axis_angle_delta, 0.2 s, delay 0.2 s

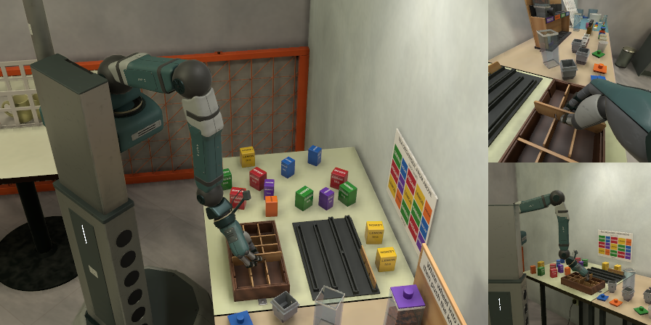R 100 -507 66, 51 -26 -82, -67 -71 -20, 0, tips 14 41 124, 21 54 125, 4 56 125. Base. Camera -827 -1345 1356, 58 55 -60, 68 -73 -2

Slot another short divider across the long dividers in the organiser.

position: 0.2 0.2 -1.0; rotation: -0.29 -0.53 0.79 0.1; gripper: 0.0; thumb: 0.2 1.3 -0.5; index: 0.0 -0.8 -0.3; middle: 0.0 -0.4 -0.2
